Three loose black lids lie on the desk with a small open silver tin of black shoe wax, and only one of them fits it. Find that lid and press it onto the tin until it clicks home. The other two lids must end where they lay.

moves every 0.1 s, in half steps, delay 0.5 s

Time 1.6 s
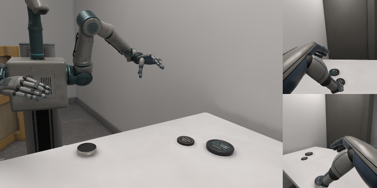C516 R414558443574556536565451442093t515490622i521603619m504605623r487605619l472601598e279530455 L513546526515561423421555528093t515510622i521397619m504395623r487394619l472398598e441493514

hold
Lm500501500
Li498500500m500515501r500508502l500502501
Li496500500m500539494r500536501l501519507
Li495500500m501557477r501558485l504543503
Lm502551466r503560464l508560482
Lm502529471r504538462l509548467
Lr503515473l506525473
Lm501503494r501502490l502506488
Lr500501495l501501495
R500496500 L500496500r500501497l501501496
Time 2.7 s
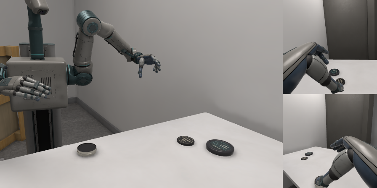C516 R414558443574556536565451442093t515490622i521603619m504605623r487605619l472601598e279530455 L513546526515561423421555528074t515510622i517397619m505445611r487443615l474430605e441493514

R500488500e500488500 L500488500e500488500
R500478500e501480498 L500478500r500501498e502476501
R500468500e499468498 L500468500l501500499e502464501
R500460500e499458502 L500460500e500460500
R500450500e502446507 L500450500e496458499
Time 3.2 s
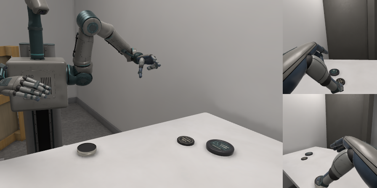C516 R414558443574556536565451442093t515490622i521603619m504605623r487605619l472601598e279530455 L513546526515561423421555528065t515510622i516397619m507464588r491468580l481467574e441493514

R500448500e502442509 L500448500e495458496
R500454500e501452504 L500454500e498460499
R500460500e499460502 L500460500e500460500
R500462500e498462499 L500462500e502460501
R500460500e500460500 L500460500e502458501
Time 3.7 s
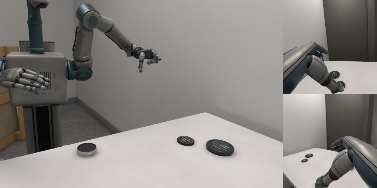C516 R414550443574556536565451442093t515490622i521603619m504605623r487605619l472601598e280523455 L513537526515561423421555528065t515510622i516397619m507464587r491469578l481468571e441486514

R500456500e500458500 L500458500e500458500
R500456500e499458502 L500458500e498458499
R500460500e500460500 L500460500e500458500
R500460500e500460500 L500460500e500458500
R500460500e500460500 L500460500e500460500
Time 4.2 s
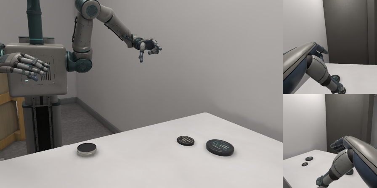C516 R414538443574556536565451442093t515490622i521603619m504605623r487605619l472601598e280510456 L513525526515562423421555528065t515510622i516397619m507464587r491469578l481468571e440475513

R500458500e499458502 L500458500e500460500
R500460500e500460500 L500460500e500460500
R500462500e499464498 L500462500e502460501
R498462499e498462499 L500460500e500458500
R498460499e500460500 L500460500e500458500
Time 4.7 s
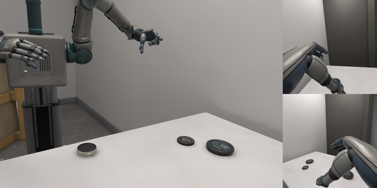C516 R414528443574556536565451442093t515490622i521603619m504605623r487605619l472601598e280499456 L513515526515561423421555528065t515510622i516397619m507464587r491469578l481468571e440464513

R500458500e500458500 L500460500e500458500
R500464500e499466496 L500464500e501458502
R500474500e498478491 L500474500e505460504
R500484500e498488493 L500484500e505474504
Re501496498
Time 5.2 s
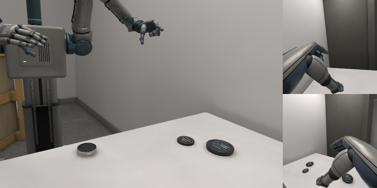C516 R414516443574556536565451442093t515490622i521603619m504605623r487605619l472601598e280488456 L513503526515562423421555528065t515510622i516397619m507464587r491469578l481468571e440453513

hold
hold
hold
R500500500 L507520491499496502500
L516546480500490506500
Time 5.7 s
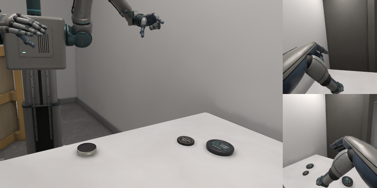C516 R414508443574556536565451442093t515490622i521603619m504605623r487605619l472601598e279481455 L513496526515561423421555528065t515510622i516397619m507464587r491469578l481468571e441443514

L526570466501484511500
L531584457501478513500
L531590457500472515500
L530592459499470516500
L530590459501468517500
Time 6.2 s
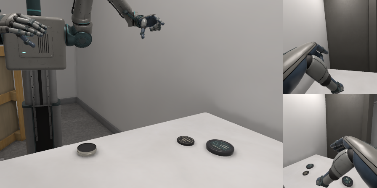C516 R414508443574556536565451442093t515490622i521603619m504605623r487605619l472601598e279481455 L513497525516561423421554527065t515510622i516397619m507464587r491469578l481468571e442444513

L530588459501468519500
L528584460501468519500
L526582460501466519500
L526582460501466517500
L528580460501466517500e473514484
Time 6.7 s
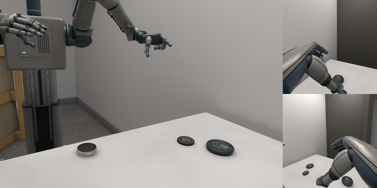C516 R414508443574557536565451442093t515490622i521603619m504605623r487605619l472601598e279481455 L522522514524565428409542507065t515510622i516397619m507464587r491469578l481468571e449459494

L529578463501466519500e488498499
L530580461501466519500e495504496
L530584459501468519500e499520489
L531586457501468519500
L531588457501468517500
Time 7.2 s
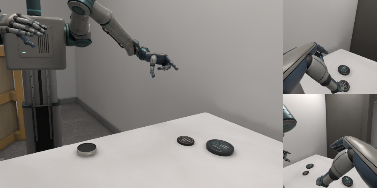C516 R414508443574556536565451442093t515490622i521603619m504605623r487605619l472601598e279481455 L529543505532570436405527483065t515510622i516397619m507464587r491469578l481468571e442474480

L531590457501468517500
L533592455501470517500
L533590457502474515500
L529578463501480511500
L523568469500486508500
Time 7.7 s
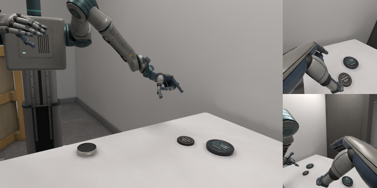C516 R414508443574556536565451442093t515490622i521603619m504605623r487605619l472601598e279481455 L538568495537577448412510453065t515510622i516397619m507464587r491469578l481468571e443478479

L517550478501494504500
L513536485
L508518492
hold
hold
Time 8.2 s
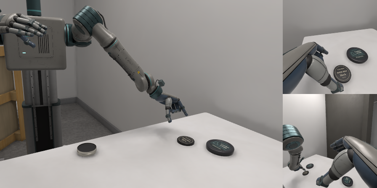C516 R414508443574557536565451442093t515490622i521603619m504605623r487605619l472601598e279481455 L546589485537582457424500435065t515510622i516397619m507464587r491469578l481468571e449492475

hold
hold
L515516490
L532536482
L535550481
L525554484
